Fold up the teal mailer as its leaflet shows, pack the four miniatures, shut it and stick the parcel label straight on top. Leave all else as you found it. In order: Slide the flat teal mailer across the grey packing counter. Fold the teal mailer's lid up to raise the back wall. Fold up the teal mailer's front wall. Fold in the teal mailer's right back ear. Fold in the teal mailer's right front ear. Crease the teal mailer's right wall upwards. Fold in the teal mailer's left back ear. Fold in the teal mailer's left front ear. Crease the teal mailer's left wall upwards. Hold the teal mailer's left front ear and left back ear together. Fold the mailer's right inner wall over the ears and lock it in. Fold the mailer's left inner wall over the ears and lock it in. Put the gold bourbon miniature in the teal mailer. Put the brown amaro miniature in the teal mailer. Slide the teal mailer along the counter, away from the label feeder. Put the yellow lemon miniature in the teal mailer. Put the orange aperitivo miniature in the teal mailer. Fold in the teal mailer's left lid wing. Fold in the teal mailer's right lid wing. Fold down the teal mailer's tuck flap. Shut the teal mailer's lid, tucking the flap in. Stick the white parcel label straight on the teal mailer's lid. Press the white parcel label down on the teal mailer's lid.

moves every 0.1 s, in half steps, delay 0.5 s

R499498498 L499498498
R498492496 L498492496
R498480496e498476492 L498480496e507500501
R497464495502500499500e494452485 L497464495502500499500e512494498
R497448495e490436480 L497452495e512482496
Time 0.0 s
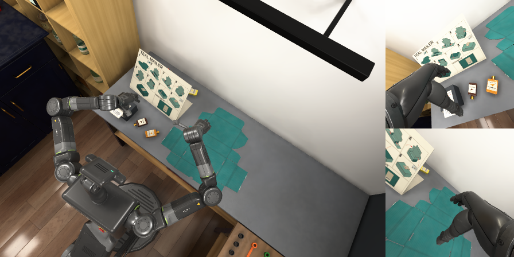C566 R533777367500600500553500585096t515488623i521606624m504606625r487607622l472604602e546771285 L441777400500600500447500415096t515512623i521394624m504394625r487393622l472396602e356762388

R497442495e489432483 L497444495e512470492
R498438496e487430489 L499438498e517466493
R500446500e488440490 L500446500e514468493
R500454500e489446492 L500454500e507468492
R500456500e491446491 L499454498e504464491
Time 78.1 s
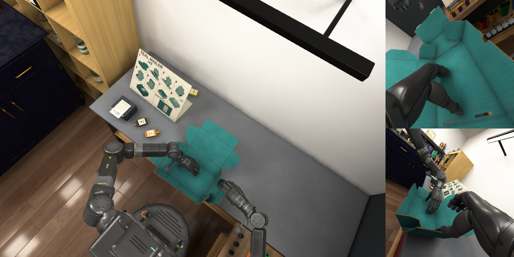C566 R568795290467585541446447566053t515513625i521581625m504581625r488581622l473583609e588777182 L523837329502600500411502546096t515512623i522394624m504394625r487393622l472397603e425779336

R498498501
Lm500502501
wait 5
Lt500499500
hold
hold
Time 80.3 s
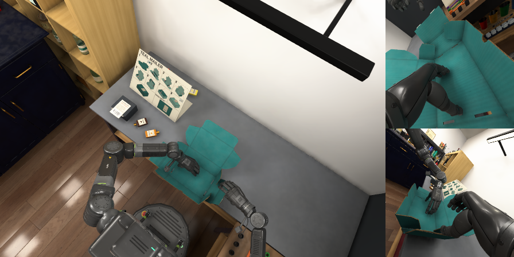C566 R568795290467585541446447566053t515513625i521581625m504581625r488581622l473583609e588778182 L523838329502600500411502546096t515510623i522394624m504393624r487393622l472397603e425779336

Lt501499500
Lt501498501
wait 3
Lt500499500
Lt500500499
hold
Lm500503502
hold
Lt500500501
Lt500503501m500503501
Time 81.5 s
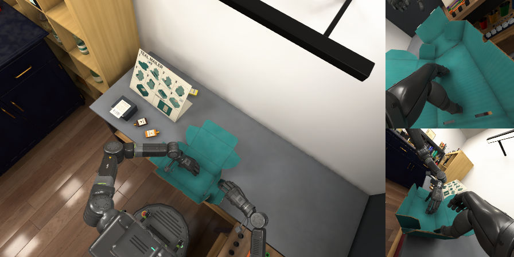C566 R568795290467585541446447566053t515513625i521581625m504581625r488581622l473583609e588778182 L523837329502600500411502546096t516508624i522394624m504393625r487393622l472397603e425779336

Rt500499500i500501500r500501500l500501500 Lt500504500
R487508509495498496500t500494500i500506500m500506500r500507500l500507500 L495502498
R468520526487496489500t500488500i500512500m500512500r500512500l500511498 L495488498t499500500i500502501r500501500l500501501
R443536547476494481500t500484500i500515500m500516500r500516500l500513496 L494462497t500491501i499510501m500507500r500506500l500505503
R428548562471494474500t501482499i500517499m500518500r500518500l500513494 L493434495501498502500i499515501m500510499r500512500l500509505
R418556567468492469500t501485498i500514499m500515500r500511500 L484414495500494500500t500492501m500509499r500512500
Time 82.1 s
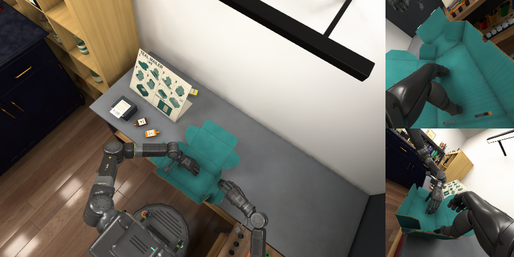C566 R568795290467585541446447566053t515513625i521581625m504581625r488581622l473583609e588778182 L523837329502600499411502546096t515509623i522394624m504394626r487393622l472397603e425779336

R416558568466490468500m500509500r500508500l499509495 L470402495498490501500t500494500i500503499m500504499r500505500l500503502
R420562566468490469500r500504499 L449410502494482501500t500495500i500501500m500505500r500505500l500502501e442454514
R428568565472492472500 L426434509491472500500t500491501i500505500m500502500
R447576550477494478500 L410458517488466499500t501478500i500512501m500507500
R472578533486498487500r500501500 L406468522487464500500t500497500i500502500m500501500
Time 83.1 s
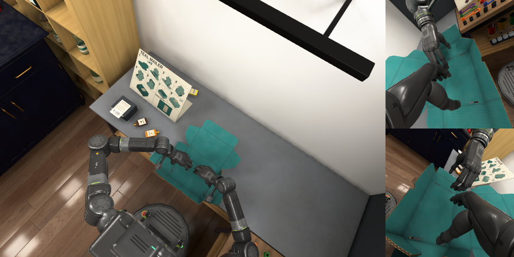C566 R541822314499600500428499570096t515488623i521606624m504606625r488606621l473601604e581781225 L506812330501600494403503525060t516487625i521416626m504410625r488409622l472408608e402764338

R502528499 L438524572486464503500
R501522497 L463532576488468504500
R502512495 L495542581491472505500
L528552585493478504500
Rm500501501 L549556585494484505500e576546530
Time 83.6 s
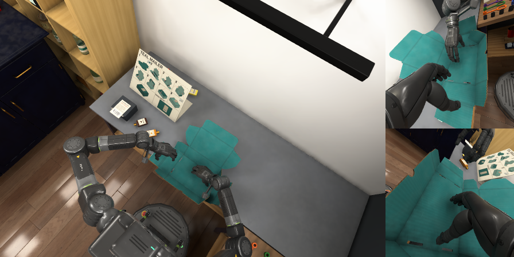C566 R541835315500600500428500570096t515488623i521606624m504606625r488607621l473601604e578784226 L486812342504598483400503493072t515497624i521410625m504409625r488409622l472408608e385756331

L561554579496488505500e587546529
L566554571497490504500e594544525
L575546545499492503500e591538518
Rt499500500 L583534509501494502500
Rm499500501 L582518480
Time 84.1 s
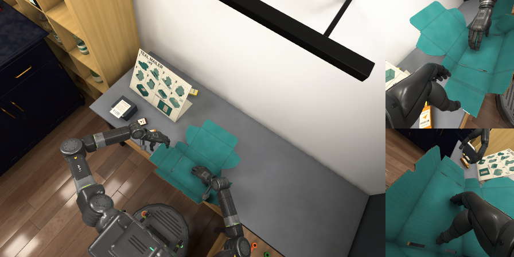C566 R541837316499600502428498570096t516488623i521606624m504606625r488607621l473601604e578785225 L483822361507596474405498469072t515497624i521410625m504409625r488409622l472408608e391762333

L567508468
L543502473
L519500485
hold
hold
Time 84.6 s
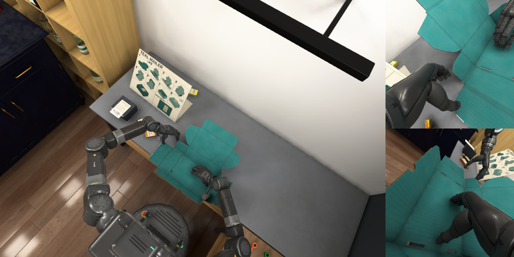C566 R541837316499600502428498570096t515488623i521606624m504607625r488607621l473601604e578785225 L500834373506596472407495462073t515497624i521410625m504409625r488409622l472408608e412771338

hold
hold
L501496497
Rm499499501 L503496496
hold
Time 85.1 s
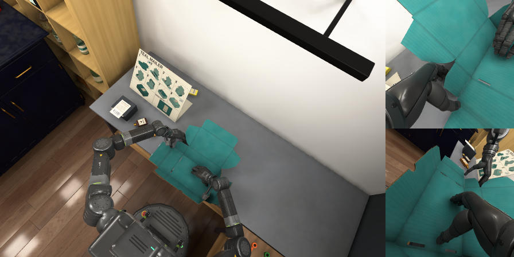C566 R541837316499600502428498570096t515488623i521606624m504607625r488607621l473601604e578785225 L508835369506596473408495462073t515497624i521410625m504409625r488409622l472408608e415772338

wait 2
L478484489500498500500
Rt500501500 L459470478500496500500
L451468467501494497500
L462474457500492496500
Rt501500500 L466480452501490497500
L472480449503488496500i501501500
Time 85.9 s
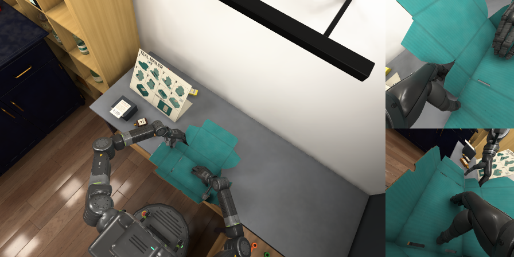C566 R541837316499600502428498570096t515488623i521606624m504607625r488607621l473601604e578785225 L508834368506596473408495462073t515497624i521410625m504409625r488409622l472408608e414771338

L479486439504482495500
L490490424506476495500
L509494414509470495500
Rt500501500m500498501 L526498416509466495500
L546504429511466494500i501502500e530556489
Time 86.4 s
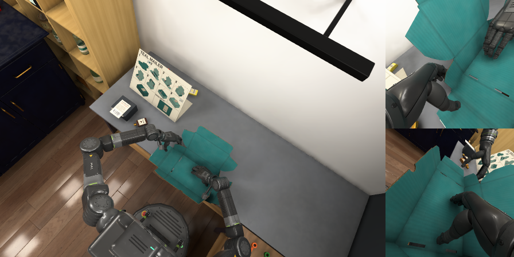C566 R541837316499600502428498569096t515488623i521606624m504607625r488607621l473601604e578785225 L498828359510596474410498456073t515497624i520409625m504409625r488409622l472408608e398766335

Rt500502500 L554510447512468496500
L558514463512472496500
Rt500502500 L555516476512476496500
Rt500503500 L547516487512480498500
Rm500497501 L538516491511484499500
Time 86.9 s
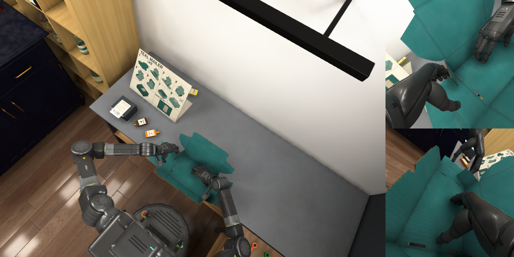C566 R541837316499600502428498570096t515488623i521606624m503607625r488607621l473602604e578785225 L499827341519597484423505436073t515497624i521409625m504409625r488409622l472408608e394772331

Rt501502501 L523510497506490499500i500500501
hold
hold
Li500499500
hold
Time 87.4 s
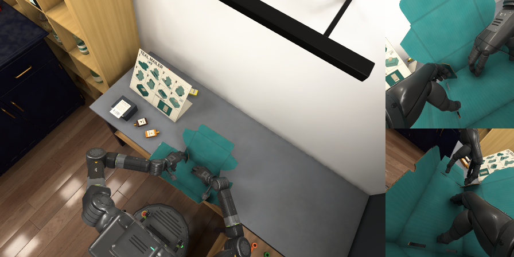C566 R541837316499600502428498570096t515491623i521606624m504607625r488607621l472602604e578785225 L511830335524597498438513423072t515497624i521410625m504409625r488409622l472408608e405785328

Rm501496501 L497496499498502501500i499499499
L479486507494510501500i499499499
L459474517488520504500
Rt500500499 L446466539485530506500
L446466557484536504500i500499500
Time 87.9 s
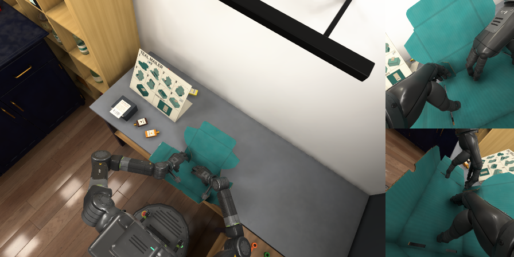C566 R541837316499600502428498570096t516492624i521606624m504607625r488607621l472602604e578785225 L514831335524597501441516421072t515497624i521410626m504409625r488409622l472408608e409788326

L453478579486536503500
R502510495m500496502 L460490588488534502500
Rt499497501 L456496577492522502500
Rt499496500 L444496556
L426506523503512501500
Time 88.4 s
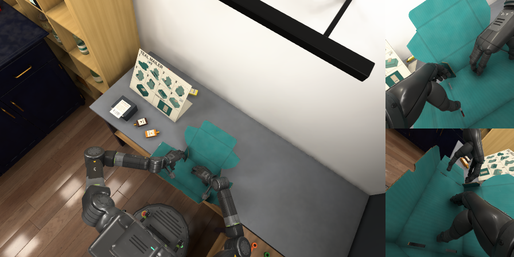C566 R541837316499600502428498570096t516492624i521606624m504607625r488607621l472602603e578785225 L507828338521597492432509427073t515497624i520410625m504409625r488409622l472408608e401779330

Rt500498499 L413514498506520499500
L419522465511528499500
Rt500499500 L431526441513532500500
L441528425513536500500
Rm500497501 L443528424513536500500
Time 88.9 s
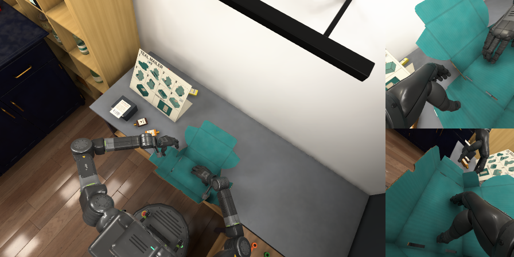C566 R541837316499600502428498570096t515490623i521606624m504606626r488607621l472602603e578785225 L495825356517597480417503444073t515497624i520409625m504409625r488409622l472408608e392764333

L443528424512536498500
L443528424512536498500
L441530425513536500500
L443528426513534500500
L448530421513536500500
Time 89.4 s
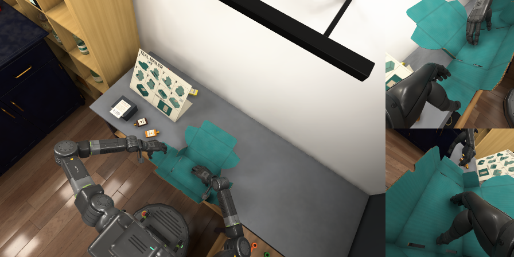C566 R541837316499600502428498570096t515487623i521606624m504606626r488607621l472603603e578785225 L476830347513598485407507465073t515497624i520409625m504409625r488409622l472408608e378755326

Rm501497500 L459528422513534500500
L492522432509526500500
L526516441504516500500
L548510453503508501500
L552506462
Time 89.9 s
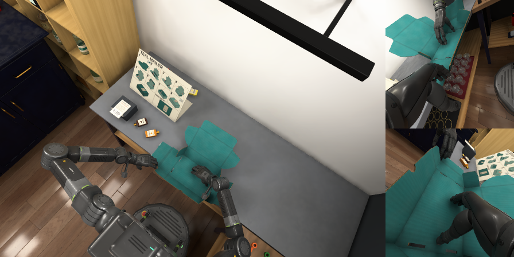C566 R541837316499600502428498570096t515487623i521606624m504606626r488607621l472603603e578785225 L460838327511599494401511498073t515497624i520409625m504409625r488409622l472408608e369747320

Rm501496502 L540496482
Rt500501500 L507480514500496500500
L488464542500488500500
Rm500496502 L498456557501480502500
L523454558499474503500
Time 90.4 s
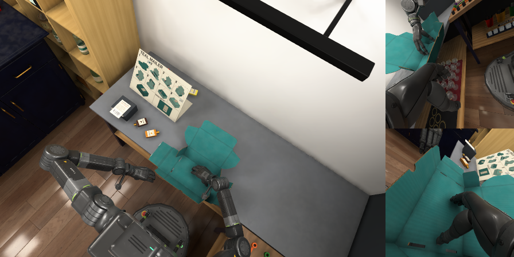C566 R541837316499600502428498570096t515487623i521606624m504607624r488607621l472603603e578785225 L462843312510599498402510515073t515497624i520409625m504409625r488409622l472408608e371753321

L536454560499472503500
L541458553500472504500
L544470538500474504500
Rt500499500 L550478523500474504500
Rm500496501 L552484518500472504500
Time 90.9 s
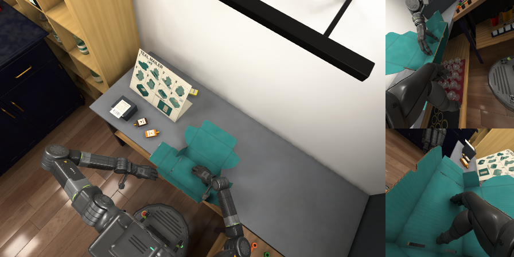C566 R541837316499600502428498570096t515488623i521606624m504607625r488607621l472603603e578785225 L463838317510600499401510508073t515497624i520409625m504409625r488409622l472408608e370750321

L551484512501472506500
L549486499499474507500
L549488490498476505500
L551490485498476505500
Rt500501500 L549492481497476508500i501500500e557554515
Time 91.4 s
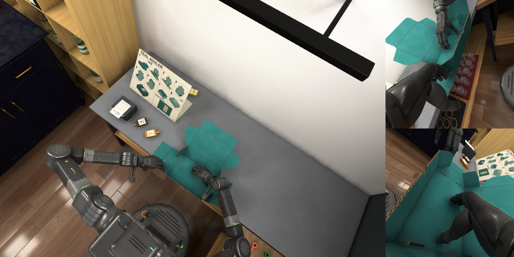C566 R541837316499600502428498570096t515488623i521606624m504606625r488607621l472603603e578785225 L473830329506600500401506485073t515497624i520409625m504410625r488409622l472408608e374754323

L551496469497476511500e571560515
L550502458495476512500
L543508453496480509500
L532510454496484509500i500499500
L519510459497488506500
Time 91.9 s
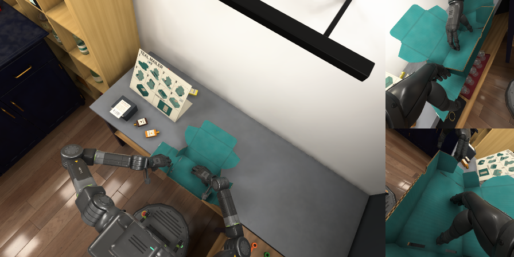C566 R541837316499600502428498570096t515487623i521606624m504606625r488607621l472603603e578785225 L486826329501600500408501462073t515497624i520410625m504409625r488409622l472408608e387770327

L512508467497492504500
L504504482
hold
hold
hold
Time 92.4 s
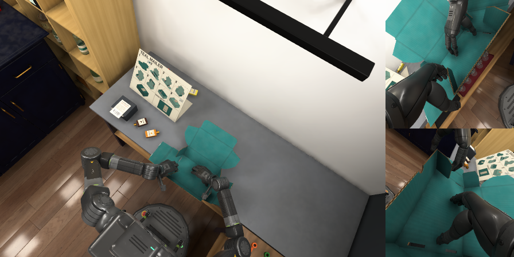C566 R541837316499600502428498570096t515488623i521606624m504606625r488607621l472603603e578785225 L495827320494600496416493447073t515497624i521410625m504409625r488409622l472408608e400781328

L502500499
Rt500500499
hold
Rt500501500 L497498504
Rt500501501 L488488520502506499500
L476480537504514495500
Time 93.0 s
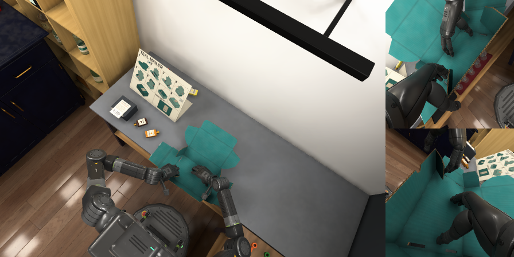C566 R541837316499600502428498570096t515488623i521606624m504606625r488607621l472603603e578785225 L497829316493600495418491444073t515497624i521409625m504409625r488409622l472408608e404785327

Rt500500501 L457476547506522490500i501501501
Rt500499500 L441480542505526488500
L439490530505526488500i500501500
L446500517504524491500
L452506511503524492500
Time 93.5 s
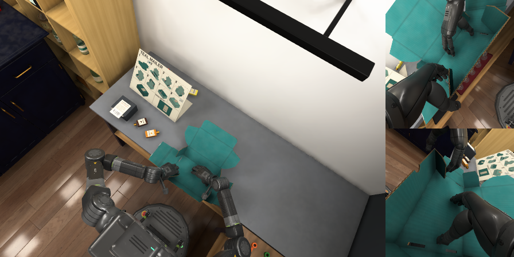C566 R541837316499600502428498570096t515489623i521606624m504607625r488607621l472603603e578786225 L494827319494600496415493447073t515497624i521409625m504409625r488409622l472408608e400781328

Rt500499500 L454504511502522495500
L454492515
L455480517
L456474519
L460476518500500500500
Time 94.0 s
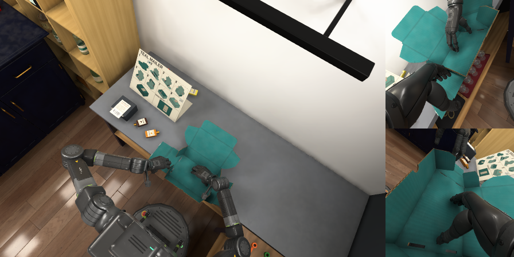C566 R541837316499600502428498570096t515488623i521606624m504606625r488607621l472603603e578785225 L481825326502600501406502467073t515497624i521410625m504409625r488409622l472408608e380763325

L475484513
Rm500497501
hold
hold
hold
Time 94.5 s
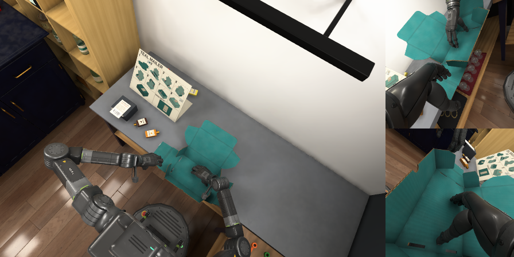C566 R541837316499600502428498570096t515487623i521606624m504606625r488607621l472603603e578785225 L470822330504600501404504472073t515497624i521410625m504409625r488409622l472408608e372750322

hold
Rt501501500 L502500499
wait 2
L504500498
Rt500501500
hold
Rt500502500
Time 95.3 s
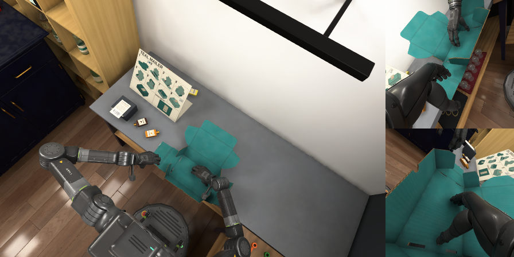C566 R541837316499600502428498570096t515488623i521606624m504606625r488607621l472603603e578785225 L468821331504600501404504472073t515497624i521410625m504409625r488409622l472408608e370746321

Rt500502500
Rt500502500
Rt500503501
Rt500501501
Rt500500501m501497502
Rt500498500
Rt499497499
Rm501497501
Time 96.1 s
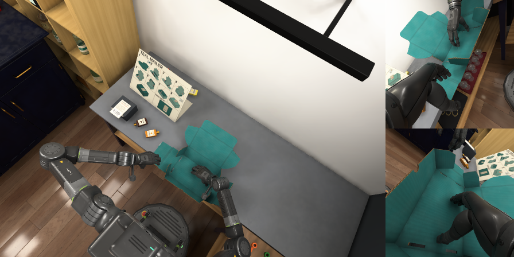C566 R541837316499600502428498570096t516490623i521606624m504606625r488607621l472603603e578785225 L468821331504600501404504472073t515497624i521410625m504409625r488409622l472408608e370746321

hold
Rt500499500
hold
hold
hold
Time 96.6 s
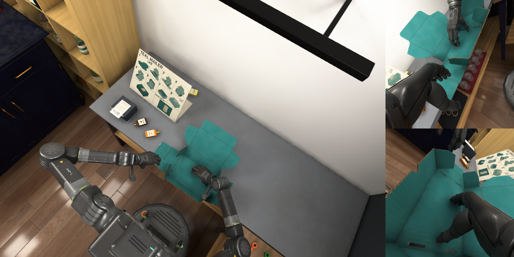C566 R541837316499600502428498570096t515489623i521606624m504606626r488607621l472603603e578785225 L468821331504600501404504472073t515497624i521410625m504409625r488409622l472408608e370746321

hold
Rm500497500
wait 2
Rm500497501
L502498499
hold
Rm500497502
L498502505499508498500t500494500i500505500m500505500r500505500l500505501
L491508518500520491500t500488500i500510500m500511500r500511500l500510501
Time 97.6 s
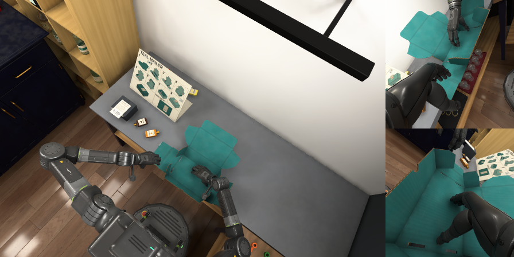C566 R541837316499600502428498570096t515488623i521606624m504607625r488607621l472603603e578785225 L468821331504600501404504472073t515497624i521410625m504409625r488409622l472408608e370746321

L486510530499528485500t500488500i500512500m500512500r500512500l500506501
Rt501500500 L487510531501528484500i500503500m500502500r500505500l500504500
L491508530502526486500t500501500i500501500m500501500r500501500
L489510526501526488500t500501500i500501500m500501500r500502500l500504500
L489510526500526487500t500488499i500509499m500506499
L491512525500524482500t500498500i500502500m500502500r500502500l500501500
L491514525501524479500t500494500i500503500m500502500l500501500
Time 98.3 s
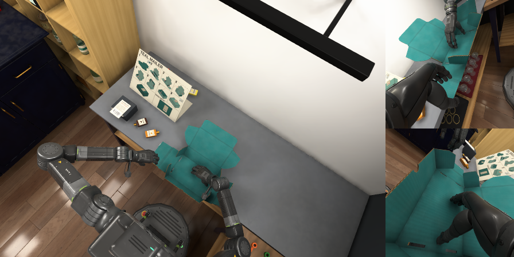C566 R541837316499600502428498570096t515488623i521606624m504607625r488607621l472603603e578785225 L466823335510599500402510485052t515487624i521420625m504420625r488420622l472416609e369744320

L492516524500524478500t500504500i500498500
L495522516500516473500i500499500
Rt500501500 L497528511498506470500t500503500e500542491
L497532504497502468500e496562479
L497538504497498463500e495596460
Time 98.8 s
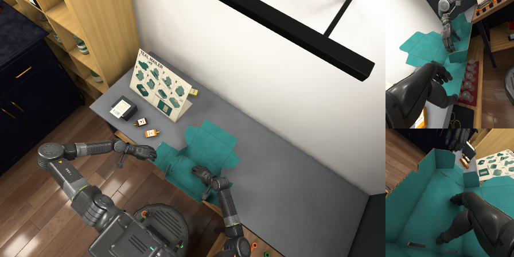C566 R541837316499600502428498570096t515488623i521606624m504606625r488607621l472603603e578785225 L464826342523597497403523506043t515481624i521424625m504422625r488422622l472419609e369745320

L496544502494494458500e500620444
Rm501496501 L493544499493492461500e506616438
L495536498494494467500e515598447
Rt500499500 L497522499499496480500e514562466
L502510499
